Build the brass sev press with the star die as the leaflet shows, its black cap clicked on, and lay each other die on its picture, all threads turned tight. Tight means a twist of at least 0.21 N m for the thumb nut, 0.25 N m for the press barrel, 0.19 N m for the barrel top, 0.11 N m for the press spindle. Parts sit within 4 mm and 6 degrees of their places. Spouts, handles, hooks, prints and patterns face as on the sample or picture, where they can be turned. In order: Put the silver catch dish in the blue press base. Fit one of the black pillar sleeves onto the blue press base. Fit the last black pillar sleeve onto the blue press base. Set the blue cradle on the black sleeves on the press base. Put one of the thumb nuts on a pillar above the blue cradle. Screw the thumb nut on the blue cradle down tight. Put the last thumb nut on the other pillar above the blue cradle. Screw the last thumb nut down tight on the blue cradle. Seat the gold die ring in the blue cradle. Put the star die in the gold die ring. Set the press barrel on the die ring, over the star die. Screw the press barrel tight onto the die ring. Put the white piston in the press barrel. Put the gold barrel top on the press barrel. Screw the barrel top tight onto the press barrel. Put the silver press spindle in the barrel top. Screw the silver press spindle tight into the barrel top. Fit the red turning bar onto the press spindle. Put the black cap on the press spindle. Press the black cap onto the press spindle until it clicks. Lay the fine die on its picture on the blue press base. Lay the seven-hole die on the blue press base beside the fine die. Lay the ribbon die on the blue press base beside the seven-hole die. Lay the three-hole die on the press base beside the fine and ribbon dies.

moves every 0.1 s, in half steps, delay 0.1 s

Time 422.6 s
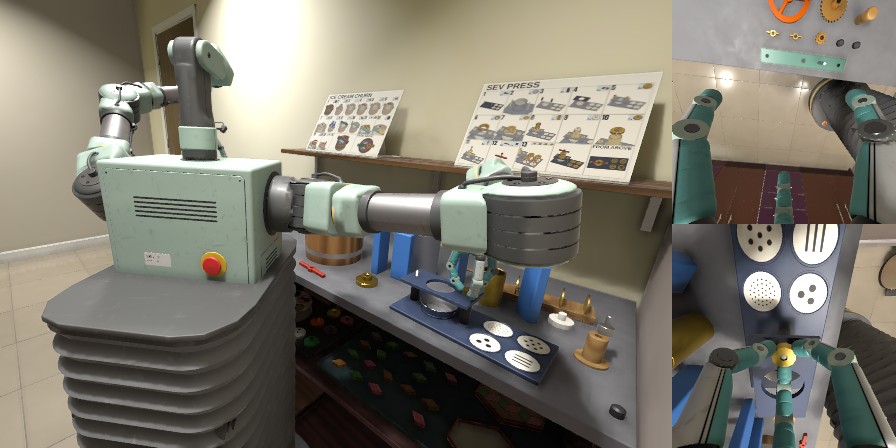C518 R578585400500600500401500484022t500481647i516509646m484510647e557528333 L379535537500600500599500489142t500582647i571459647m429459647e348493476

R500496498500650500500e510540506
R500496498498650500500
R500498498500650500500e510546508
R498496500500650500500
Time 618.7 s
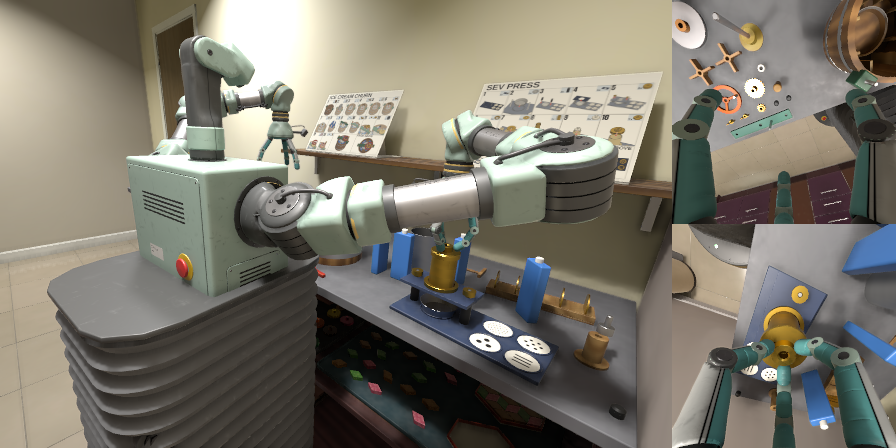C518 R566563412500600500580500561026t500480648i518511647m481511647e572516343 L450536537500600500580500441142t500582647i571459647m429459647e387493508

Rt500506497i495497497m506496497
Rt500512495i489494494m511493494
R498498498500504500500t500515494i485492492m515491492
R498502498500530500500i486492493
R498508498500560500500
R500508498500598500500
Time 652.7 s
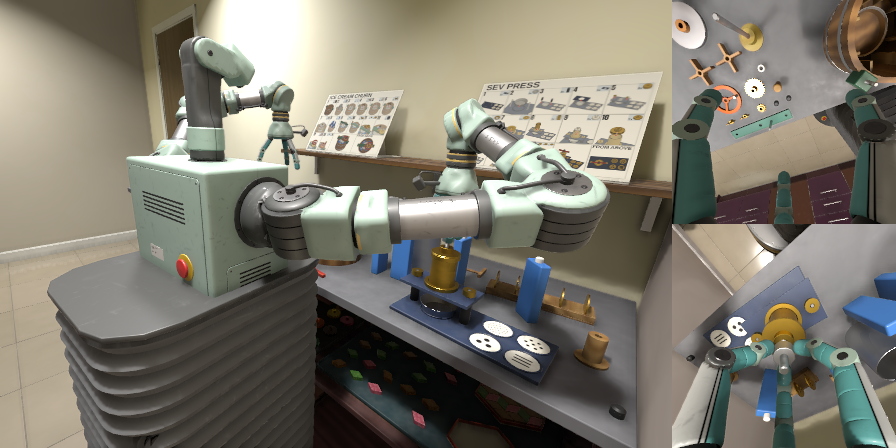C518 R567558412500600500528500596027t500479646i518511646m482511645e575527348 L450536537500600500580500441142t500582647i571459647m429459647e387493508

R498496498500376500500t500499500i502501500
R498498498500362500500t500498500m499501501
R498498498500356500500t500498500m498501501
R498498500500354500500i501500500
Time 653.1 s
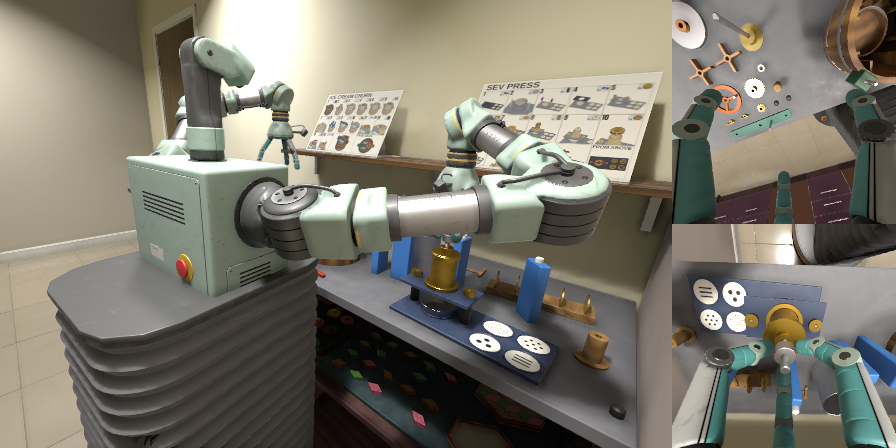C518 R567558412499600500458500591030t500477646i520512646m481511646e575525347 L450535537500600500580500441142t500582647i571459647m429459647e387493508

R498498498502354500500i501500500
R498498498502354500500t500499500
R498498498500354500500
R498498498500354500500
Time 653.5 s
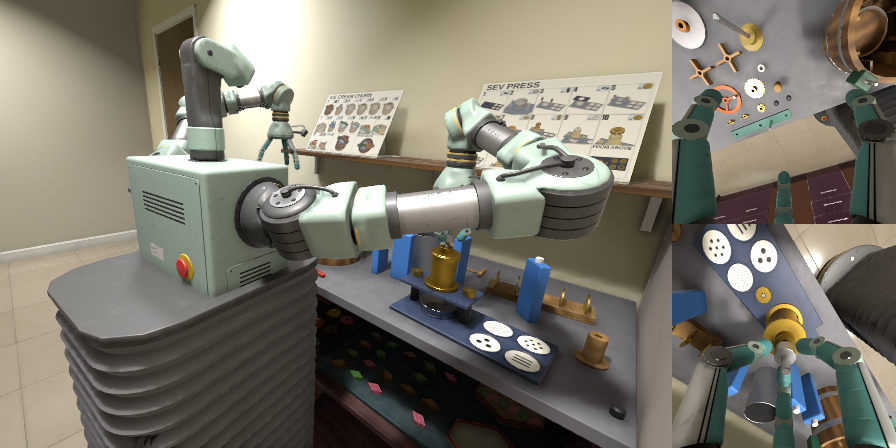C518 R567558412499600500403499526032t500476646i521512647m479512646e574522346 L450536537500600500580500441142t500582647i571459647m429459647e387493508

R498496500500354500500
R498496498500356500500
R498496498502354500500
R498498498502354500500
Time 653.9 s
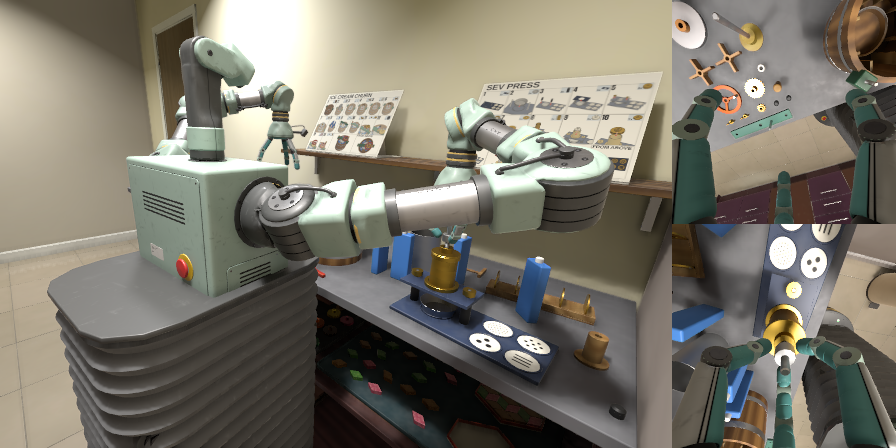C518 R567557412499600499418499443032t500475646i521512647m479512646e573520346 L450536537500600500580500441142t500582647i571459647m429459647e387493508

R498498498502354500500e495484497
R500498498500354498500
R498496498500354500500
R498496498500354500500
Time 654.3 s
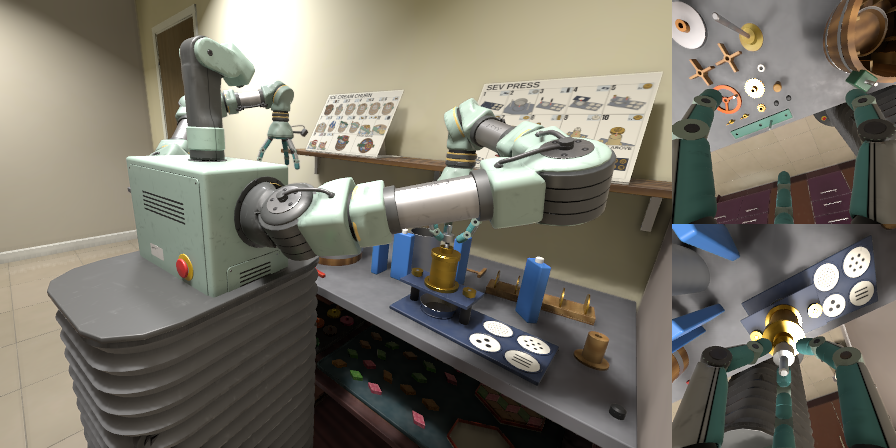C518 R567558412500600499491499400032t500475646i521512647m479512646e573517345 L450535537500600500580500441142t500582647i571459647m429459647e387493508

R498498498500354500500
R500498498500354500500
R498498498500354500500
R498496498500354500500
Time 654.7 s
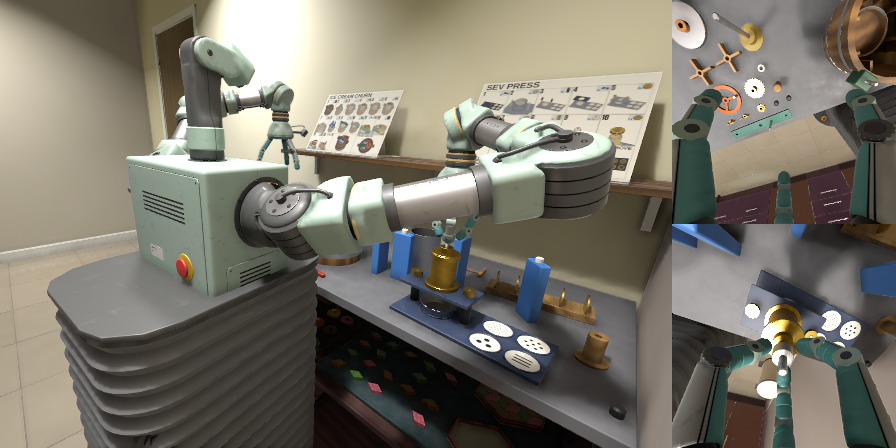C518 R567558412500600499570499429032t500475646i521512647m479512646e572515344 L450536537500600500580500441142t500582647i571459647m429459647e387493508

R498496498500356500500
R498498498500354500500e495486497
R498498498500358500500
R498498498500374500500
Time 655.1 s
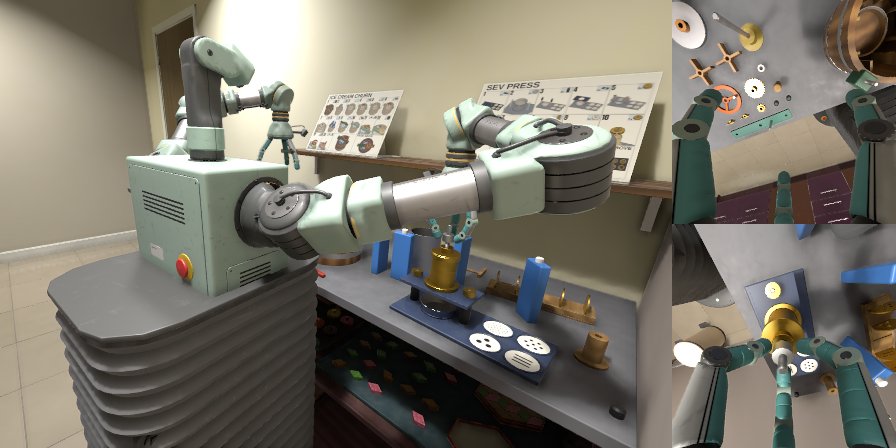C518 R567558412501600500600499508032t500475646i521512647m479512646e571513344 L450536537500600500580500441142t500582647i571459647m429459647e387493508

R498496500500398500500
R498496500500434500500
hold
R500498498
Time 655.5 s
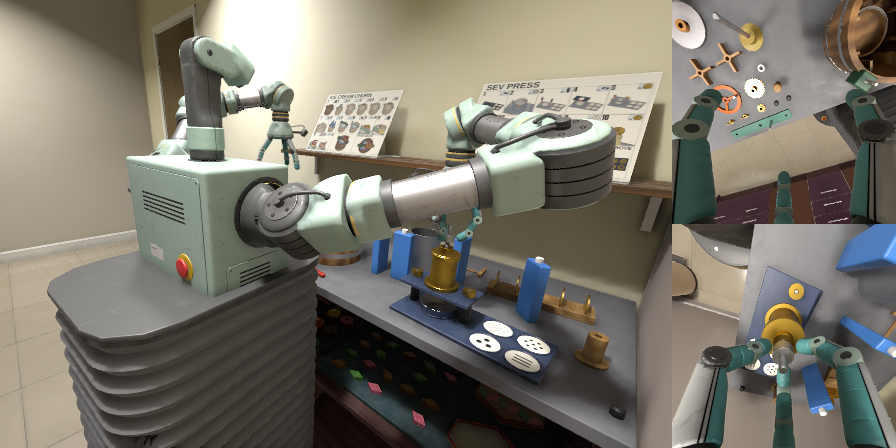C518 R567557412501600500580500560032t500475646i521512647m479512646e571512343 L450536537500600500580500441142t500582647i571459647m429459647e387493508

hold
hold
Rt500503500i497498500m503498500
Rt500504500i496497500m504498500
Rt500504500
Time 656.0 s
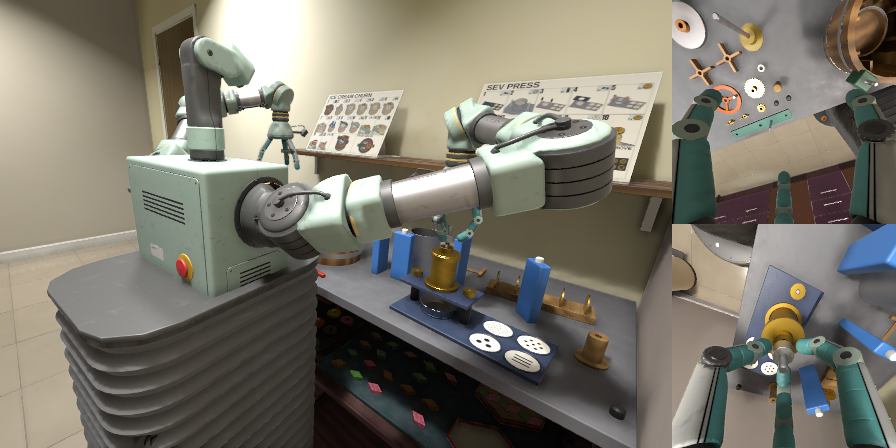C518 R567557412501600500579500562031t500476646i521512647m480511646e571512343 L450536537500600500580500441142t500582647i571459647m429459647e387493508

Rt500504500i496498500m504498500
Rt500499500i496498500m504498500
Ri499500500m504498500
Rt500502499i497498498m502499499
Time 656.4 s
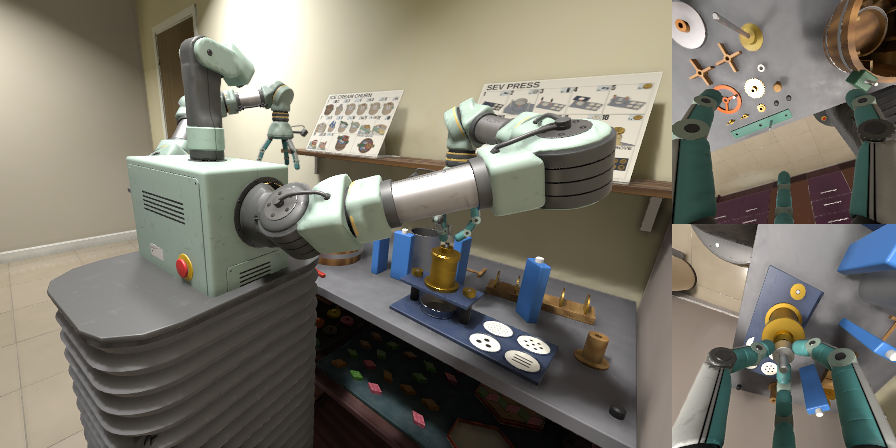C518 R567557412501600500579500561023t500479647i517510647m484509647e571512343 L450536537500600500580500441142t500582647i571459647m429459647e387493508

R498498498t500508498i491495496m507496496
Rt500510496i488493494m510494494
Rt500509497
R498498498500504500500
R498502498500530500500i489494495
R498508498500560500500
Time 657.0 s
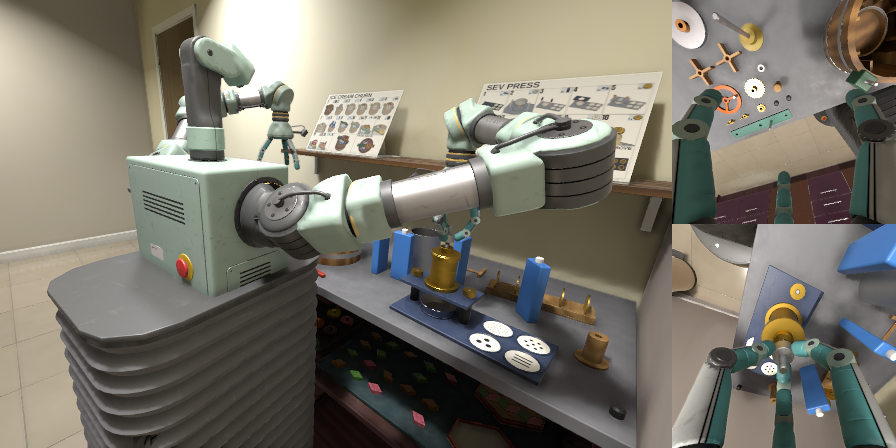C518 R567558412500600500580500560020t500480646i516509646m485509646e571512343 L450536537500600500580500441142t500582647i571459647m429459647e387493508

R498510498500598500500
R498508498500624500500t500509496i488493494m511494494
R498508498500640500500t500510496i487492493m513493494e505510505
R500508500500646500500t500511495i486491492m514492492e503506505
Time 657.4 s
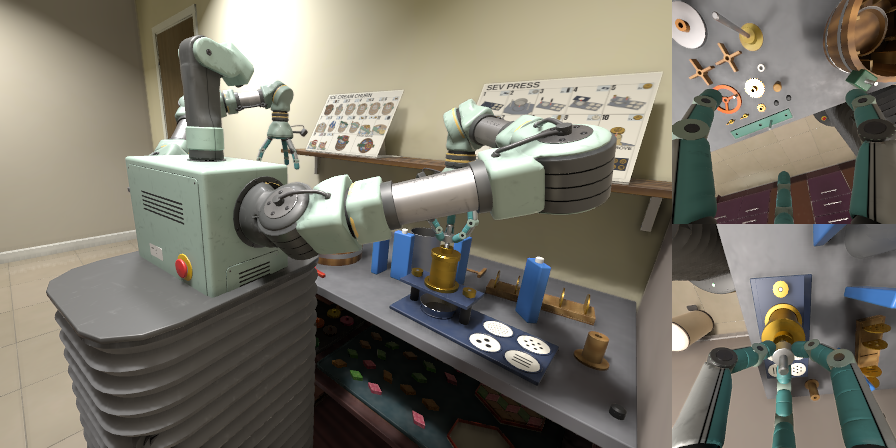C518 R567558412501600500600499507020t500481646i515510646m485509646e571513343 L450535537500600500580500441142t500582647i571459647m429459647e387493508

R500506500500648500500e505512505
R500506500500648500500m514492493
R500506500500648500500
R500506500500648500500
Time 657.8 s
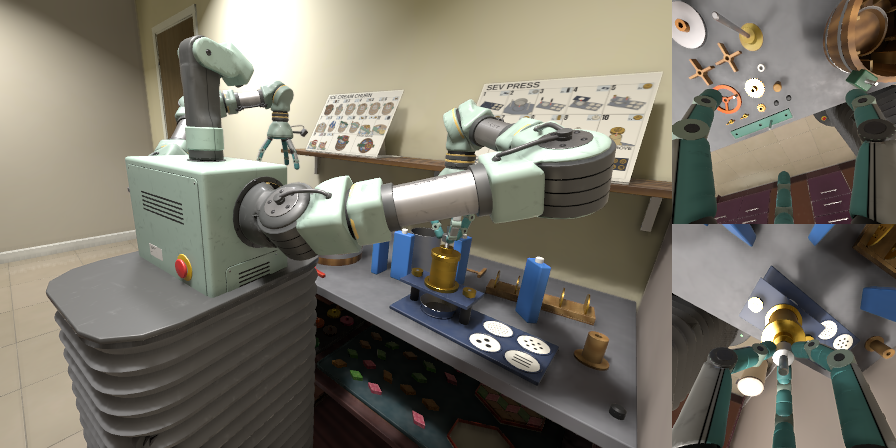C518 R567558412500600500570500428020t500481646i515510646m485509645e572515344 L450536537500600500580500441142t500582647i571459647m429459647e388493508

R500506500500648500500
R500506500500648500500e505512505
R500506500500648500500
R502506500500648500500
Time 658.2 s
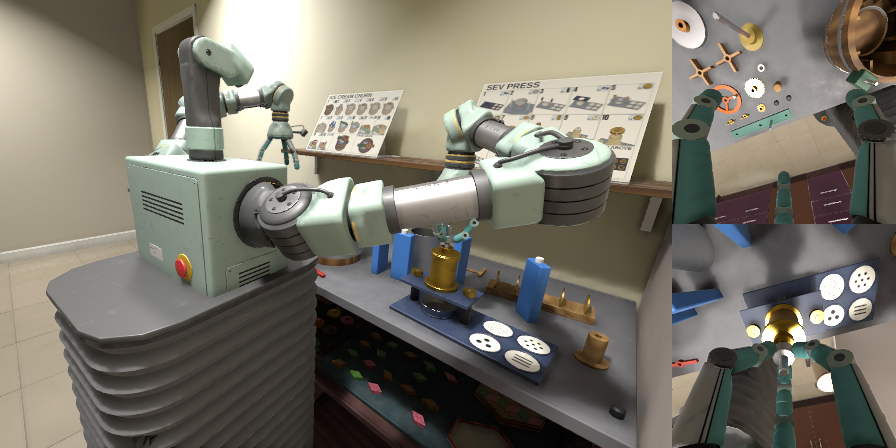C518 R566558412500600500490500401020t500482646i515510646m485509646e573517345 L450536537500600500580500441142t500582647i571459647m429459647e388493508

R502506500500648500500
R502506500500648500500
R502506500500648500500
R502506500500648500500
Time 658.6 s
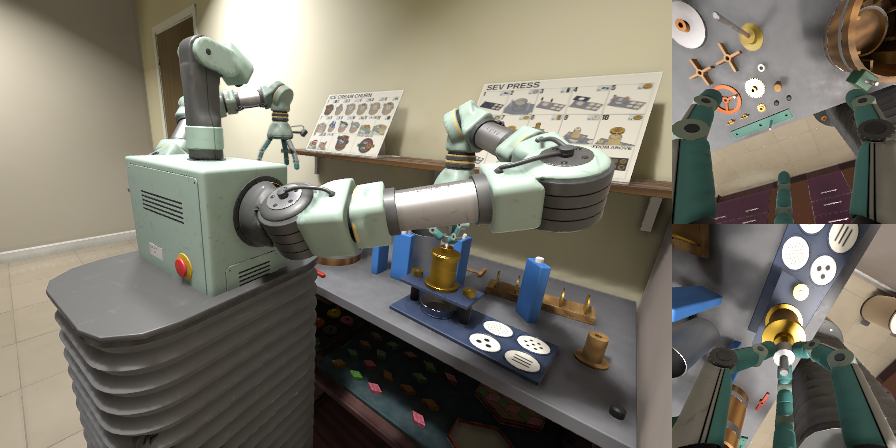C518 R566558412499600500417500444020t500482645i515510646m486510646e573520345 L449536537500600500580500441142t500582647i571459647m429459647e387493508

R502506498498648500500
R502506498498648500500e503512505
R502506498500648500500
R502506498500648500500
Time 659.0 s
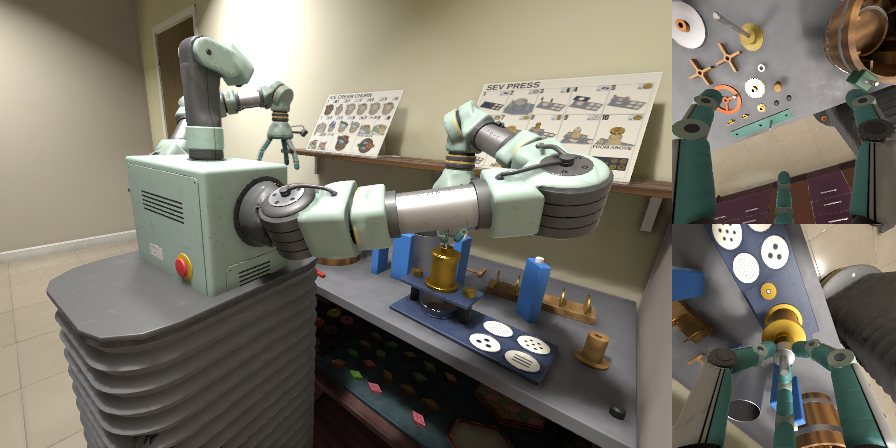C518 R566559413499600500404499528020t500482645i515510646m486510645e574522346 L450536537500600500580500441142t500582647i571459647m429459647e387493508

R502506498500648500500
R502506498498648500500
R500506498498648500500
R500506498500646500500
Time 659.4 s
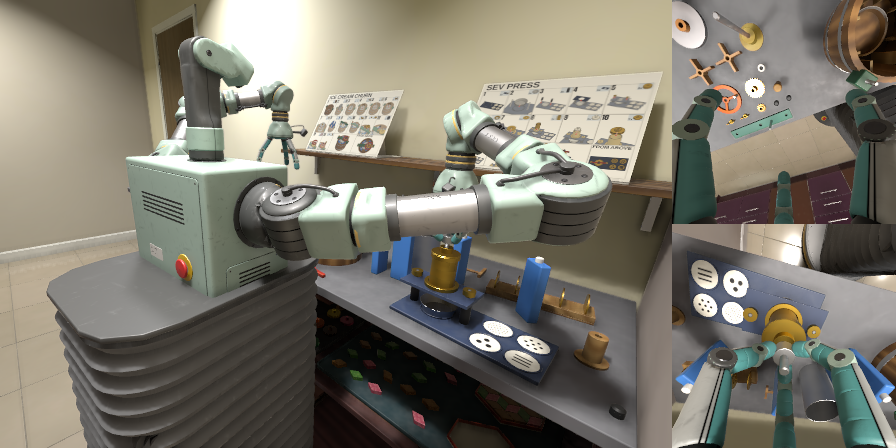C518 R567559413500600500460500592020t500482646i516510646m486509645e575524347 L450536537500600500580500441142t500582647i571459647m429459647e387493508

R500506498500628500500i485492492
R500506498500606500500
R500506498500566500500
hold
